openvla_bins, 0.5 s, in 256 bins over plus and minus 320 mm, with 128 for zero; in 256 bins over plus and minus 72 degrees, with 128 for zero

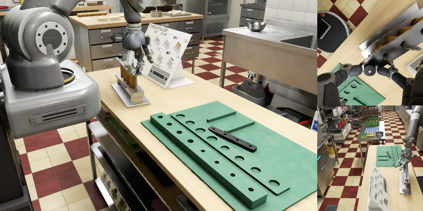R -98 -148 1167, 1 89 46, 29 -44 85, 33, tips 0 -30 157, 30 125 157, 0 27 160, -30 123 159. Base. Camera 1375, 0 -90 -44

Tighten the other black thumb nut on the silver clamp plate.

128 128 128 128 139 133 18 128 132 127 128 127 129 128 121 125 128 126 129 128 128 128
